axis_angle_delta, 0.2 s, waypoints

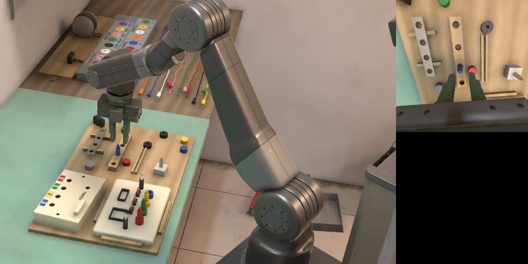R 619 -36 88, 0 0 -100, -86 -50 0, 24. Base. Camera -423 990 1107, 50 -66 -56, -76 -64 8

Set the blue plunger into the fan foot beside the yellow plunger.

position: 0.5 -0.3 0.0; rotation: -0.48 -0.32 0.82 0.5
base: 0.0 0.0 0.0
